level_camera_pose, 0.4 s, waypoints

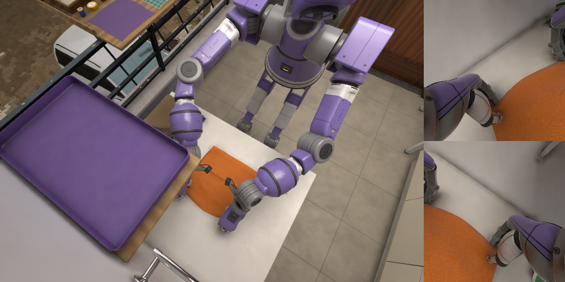R -120 921 182, 8 99 6, -56 10 -82, 17, tips 15 31 125, 21 62 126, 4 63 125, -13 65 121. L 48 922 71, 3 99 10, 56 -10 82, 20, tips 15 -29 124, 21 -64 125, 4 -64 125, -12 -64 122. Base. Camera 1739, -1 92 40, 100 1 0
R470730295508599506444510418017t500500500i500500500m500500500r500500500 L512730268503599510556490582020t500500500i500500500m500500500r500500500 B500500500

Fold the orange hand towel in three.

R471731297510599509444513418000t500506500i500490500m500493501r500494500 L513731269504599513556487582008t499493500i500506500m500507501r500508500
